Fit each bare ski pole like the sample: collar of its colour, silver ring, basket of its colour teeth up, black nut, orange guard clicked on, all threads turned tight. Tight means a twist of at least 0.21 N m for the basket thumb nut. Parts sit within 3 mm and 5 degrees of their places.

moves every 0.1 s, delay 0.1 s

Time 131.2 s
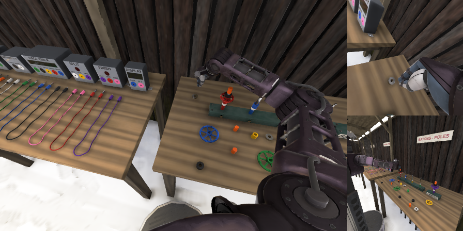C551 R532604384500600500477500597000t513535604i520541605m505542605r492534552l482533547e578564312

Rr500501498l500501499
B499499498
Rt501505499 B500500500
B499498497
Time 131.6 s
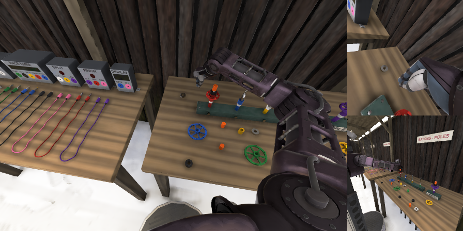C551 R532603384500600500477500597000t512534604i520539605m505542605r492535551l482534546e582564311

B499497494
Ri500501500 B498496492
B498495491
B497494491
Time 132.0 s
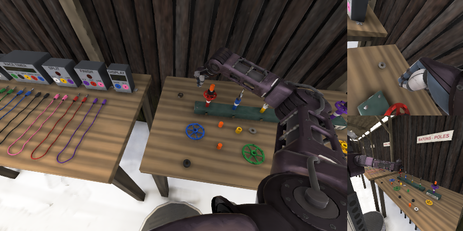C551 R532604384500600500477500597000t512534605i519540605m505542605r492535550l482534546e582564311

Rt500504498 B496493489
B496492488
B496492487
B496491486
